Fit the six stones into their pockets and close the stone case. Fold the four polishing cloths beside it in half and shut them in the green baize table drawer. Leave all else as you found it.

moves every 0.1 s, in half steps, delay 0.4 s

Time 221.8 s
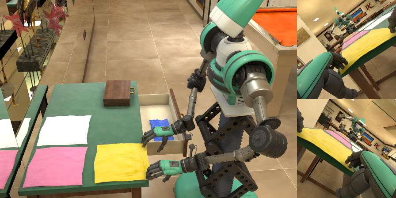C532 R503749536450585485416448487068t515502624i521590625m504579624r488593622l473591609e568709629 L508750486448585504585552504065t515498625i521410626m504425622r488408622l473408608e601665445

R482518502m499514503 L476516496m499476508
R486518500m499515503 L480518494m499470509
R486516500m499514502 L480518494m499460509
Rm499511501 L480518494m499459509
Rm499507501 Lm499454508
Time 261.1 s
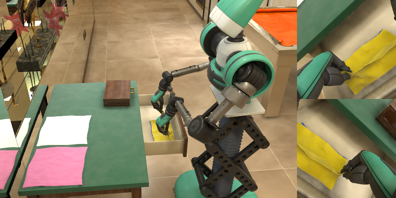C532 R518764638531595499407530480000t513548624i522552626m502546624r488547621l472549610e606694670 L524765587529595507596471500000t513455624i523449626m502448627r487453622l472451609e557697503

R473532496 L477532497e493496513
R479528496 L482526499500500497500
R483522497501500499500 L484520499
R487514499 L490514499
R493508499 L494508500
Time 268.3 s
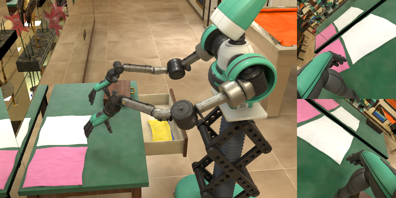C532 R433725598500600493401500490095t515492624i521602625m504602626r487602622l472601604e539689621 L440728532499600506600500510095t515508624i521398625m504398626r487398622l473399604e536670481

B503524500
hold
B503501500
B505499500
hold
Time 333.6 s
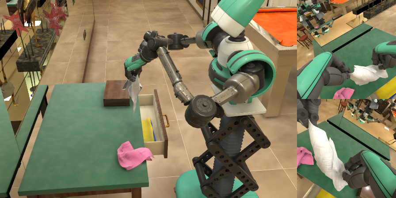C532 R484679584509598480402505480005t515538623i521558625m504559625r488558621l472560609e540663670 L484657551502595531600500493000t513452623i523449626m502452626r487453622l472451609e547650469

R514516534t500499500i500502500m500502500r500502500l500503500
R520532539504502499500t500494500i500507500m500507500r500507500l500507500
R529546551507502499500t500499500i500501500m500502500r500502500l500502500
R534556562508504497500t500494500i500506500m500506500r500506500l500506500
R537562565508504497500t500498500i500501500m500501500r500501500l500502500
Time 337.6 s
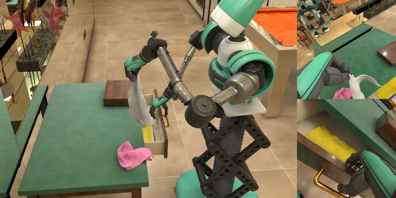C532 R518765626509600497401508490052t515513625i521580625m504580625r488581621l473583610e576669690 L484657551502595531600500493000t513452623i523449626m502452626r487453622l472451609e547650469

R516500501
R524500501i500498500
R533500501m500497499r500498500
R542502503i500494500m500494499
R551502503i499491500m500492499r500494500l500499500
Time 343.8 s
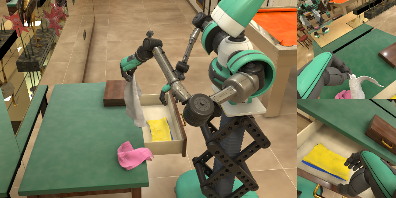C532 R531738624520596483402520495051t515514625i521580625m504579625r488581621l472582609e581642697 L479657551502595531600500493000t513452623i523449626m502452626r487453622l472451609e545650471

R448442473475520511500t500501500 L480500500
R453444473475522511500 L480500500
R453444473476522513500 L480498500e494490506
R453444473476522513500 L480498500
R455444472475522514500t500501500r500499500 L480498500
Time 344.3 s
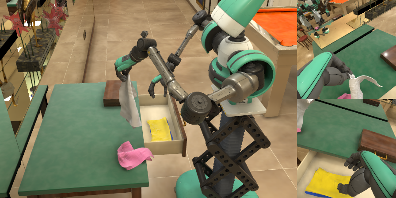C532 R514722617509591460401512506050t515514625i521579625m504579625r488580622l473582609e581640697 L473657551502595531600500493000t513452623i523449626m502452626r487453622l472451609e543649473

R456446473475520514500i500499500m500499500 L482500499
R455446472476520513500 L482500499
R455448472475522511500 L480500500
R453452471473522513500 L480498500
R452466463475522514500 L480498500
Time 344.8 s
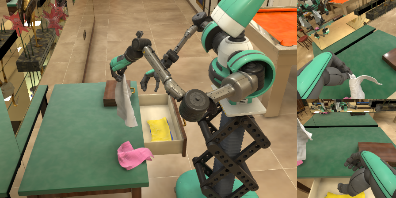C532 R501708609489580441403504524049t515515625i521579625m504579625r488579622l473582609e579642697 L468657551502595531600500493000t513452623i523449626m502452626r487453622l472451609e541648475

R452480458476522513500e463576475 L482500499
R457490461479520510500e464574470 L483500500
R464494468483514509500e474562472 L486500500
R476498479489510506500 L492500500
R487498487494506503500 L497498500
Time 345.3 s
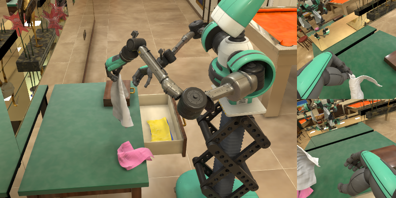C532 R487695600467561428410501543048t515516625i521578625m504579625r488579622l473582609e573657693 L462657551502595531600500493000t513452623i523449626m502452626r487453622l472451609e540647478

R496498493 L500498500
R500498497
hold
hold
hold
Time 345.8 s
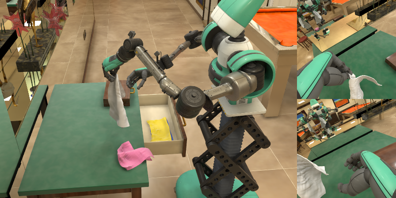C532 R480694594458553426413501550048t515516625i521578625m504579625r488579622l473582609e569667688 L460657551502595531600500493000t513452623i523449626m502452626r487453622l472451609e539647479

hold
hold
hold
R500500500
hold
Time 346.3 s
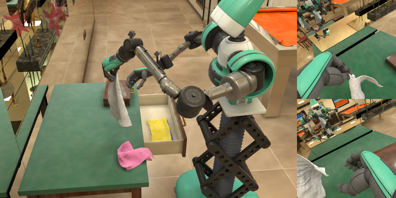C532 R480694594458553426413501550048t515516625i521578625m504579625r488579622l473582609e568667688 L460657551502595531600500493000t513452623i523449626m502452626r487453622l472451609e539647479

hold
hold
hold
hold
hold
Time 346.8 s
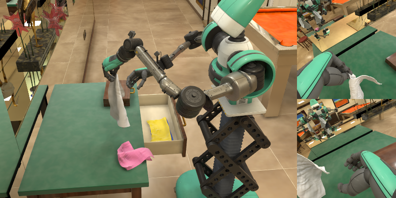C532 R480694594458553426413501550048t515516625i521578625m504579625r488579622l473582609e568667688 L460657551502595531600500493000t513452623i523449626m502452626r487453622l472451609e539647479

hold
hold
hold
hold
hold
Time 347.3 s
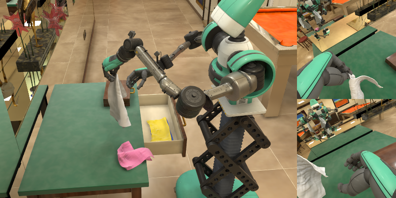C532 R480694594458553426413501550048t515516625i521578625m504579625r488579622l473582609e568667688 L460657551502595531600500493000t513452623i523449626m502452626r487453622l472451609e539647479

hold
hold
hold
hold
hold
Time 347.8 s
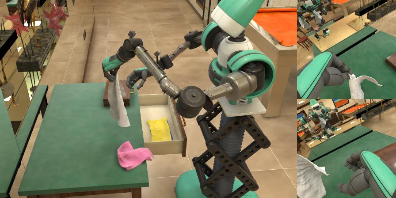C532 R480694594458553426413501550048t515516625i521578625m504579625r488579622l473582609e568667688 L460657551502595531600500493000t513452623i523449626m502452626r487453622l472451609e539647479

R497500494l500499500
R493500487r500499500l500498500
R489502477499500501500t500501500i500499500m500499500
R484502470t500502500i500498500m500498500r500498500l500498500
R481504465500502500500t500505500i500498500
R480502461t500502500i500498500m500498500r500498500
R479504459t500505499i500497500l500499500
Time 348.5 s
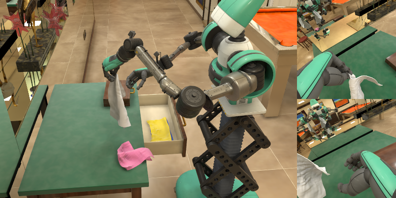C532 R480694593458553426413501550048t515516625i521578625m504579625r488579622l473581609e568668687 L460657551502595531600500493000t513452623i523449626m502452626r487453622l472451609e539647479

R479504459501500501500t500500499i500498500m500498500l500498500
R479504459t500499500m500499500r500499500
R480502461t500499500r500499500
R484504468499502501500m500499500e477516469
R487502473
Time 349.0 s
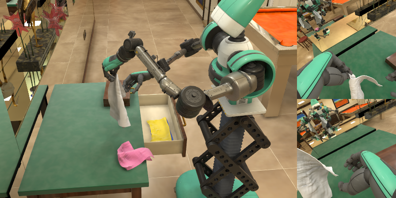C532 R474696583458553426413501550040t515521624i521575625m504576625r488576622l473578609e560679677 L460657551502595531600500493000t513452623i523449626m502452626r487453622l472451609e539647479

R491500483
R494500489
hold
hold
hold
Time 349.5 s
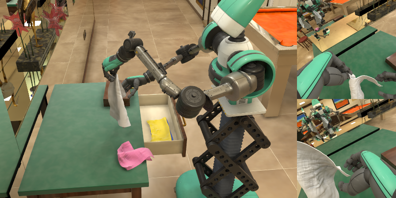C532 R470696574457552426414500551040t515520624i521575625m504574625r488575622l473577609e554684669 L460657551502595531600500493000t513452623i523449626m502452626r487453622l472451609e539647479

Rt500505500i500494500m500494500r500494500l500495500
Rt500510500i500489500m500490500r500489500l500489500
Rt500508499i500496499m500498499r500494500l500494500
Rt500499500i500499500m500499500r500499500l500499500
Rt500502500i500497500m500497500r500497500l500497500
Rt500501501i500497501m500496501r500497500
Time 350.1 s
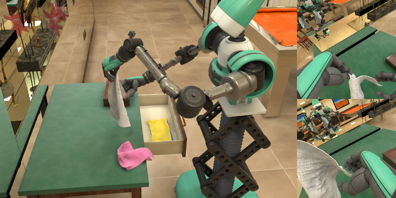C532 R469696573457552427414500551034t515522624i521571625m504571625r488572622l473574609e554684668 L460657551502595531600500493000t513452623i523449626m502452626r487453622l472451609e539647479

Ri500496500m500496500l500497500
Rt500507499i500496499m500498499
Rt501519494i500489497m500494498
Rt500501500i500501500m500500501
Rt500499502i500498501m500497501r500495500l500495500
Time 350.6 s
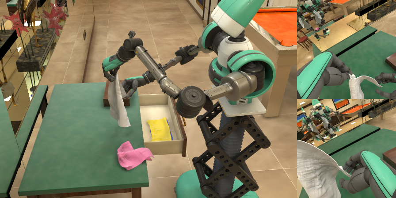C532 R469696573457552427414500551022t515528624i521565626m504565625r488565622l473567609e554684668 L460657551502595531600500493000t513452623i523449626m502452626r487453622l472451609e539647479

Rt499495503m500497501
Rt500501501i500496501m500494500r500495500l500495500
Rt500505500i500495500m500494500r500495500l500495500
Rt500505500i500494500m500494500r500495500l500495500
Rt500505500i500493500m500494500r500495500l500495500
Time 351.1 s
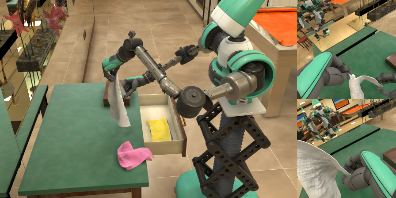C532 R469696573457552427414500551011t515535623i521561625m504562626r488564622l473565609e554684668 L460657551502595531600500493000t513452623i523449626m502452626r487453622l472451609e539647479

Rt500505500i500494499m500494500r500495500l500495500
Rt500506499i500493498m500494499r500495500l500495500
Rt500507499m500495499r500494500l500494500
Rt501517494i499490496m501495497r500495500
Rt503530487i498483493m501492495
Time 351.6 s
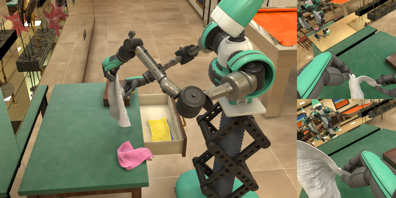C532 R469696573457552427414500551000t515538625i521554626m504553626r488555622l473557609e554684668 L460657551502595531600500493000t513452623i523449626m502452626r487453622l472451609e539647479

Rt505540478i497477489m501489493
hold
Rt506537480
hold
hold
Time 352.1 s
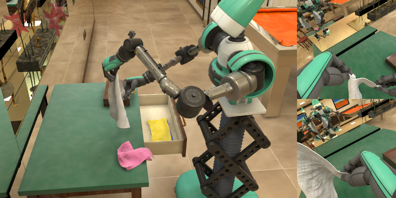C532 R469696573457552427414500551000t514540625i521553626m504550626r488547622l473549609e554684668 L460657551502595531600500493000t513452623i523449626m502452626r487453622l472451609e539647479

hold
L501500499
R500496503504498499500 L504504499497500500500
R500492508508494497500 L511508497494500500500
R500486514513488496500 L518516496492498500500
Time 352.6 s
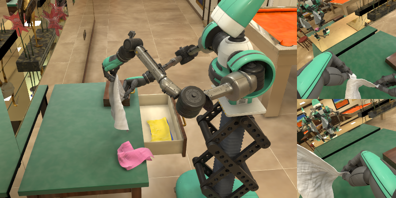C532 R469696573457552426414500551000t513543624i522551626m502550626r488547622l473549609e554684668 L460657551502595531600500493000t513452623i523449626m502452626r487453622l472451609e539647479

R500482520517484494500 L525524494490498499500
R500480523521482493500 L531530497489498500500
R499478524523482491500 L534532497489498500500
R499478524525482491500 L534532500487496499500
R500478525525480491500 L533532504487496499500
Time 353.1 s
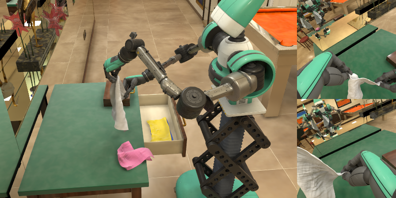C532 R469695575461557428412499547000t513543624i522551626m501550626r488547622l473549609e553681670 L462659550502596528600500494000t513452623i523449626m502452626r487453622l472451609e539647478

R502478524523480491500 L533534507489496497500
R499478524523482491500 L533534510489498497500
R500478523524482493500 L533532513489498497500
R500478523524480493500 L531530514490496496500
R502480524524480493500 L533528515492496497500
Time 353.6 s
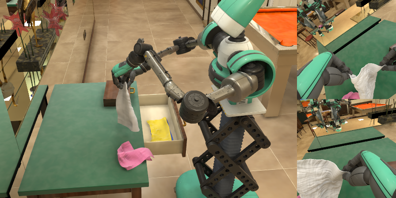C532 R470691581477573436405497532000t513544624i522551626m501550626r488547622l473549609e550670676 L470667549501598518600499497000t513452623i523449626m502452626r487453622l472451609e542650475

R503480525525480494500 L533524521492498497500e496500507
R506480525525482497500 L531520525
R507480527527482498500 L530514530497500497500
R509482525527482498500 L531512534
R507482527524482498500 L531508537
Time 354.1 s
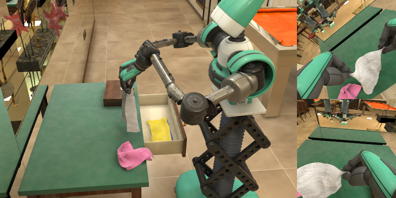C532 R471686588492586450401499515000t512544624i522551626m501551626r488547622l473549609e547662678 L479675552503600509600497500000t513452623i523449626m502452626r487453622l472451609e541652476

R507482527524482498500 L531506537499500499500
R507480527527480498500 L531506537
R510482527527480498500 L533506535500500497500
R513484530524482498500 L534508537
R524492541518486498500 L534508539
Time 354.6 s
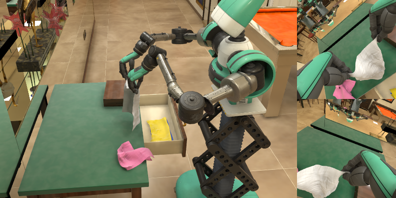C532 R473681596501596472400500497000t512545623i522551626m501551626r488547622l473549609e546656678 L487680561505600507600495500000t513452623i523449626m502452626r487453622l472451609e539653481

R537498554513492499500 L534508542
R546506562506496497500 L536508541500500497500
R547508561503498497500 L534510537e490500527
R548512559 L530516530
R547512558500500497500 L526522522499500499500
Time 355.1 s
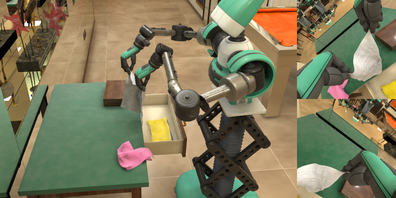C532 R477678606505600493402503482000t512545623i522551626m501551626r488547622l473549609e549652682 L496682571506600507600494500000t513452623i523449626m502452626r487453622l472451609e536655488

R547512558500500497500 L523530517500500497500
R547514558501500496500 L520534514500500497500
R546524554 L518540510
R544534546501498496500 L517544508
R538550532 L513546504500500497500
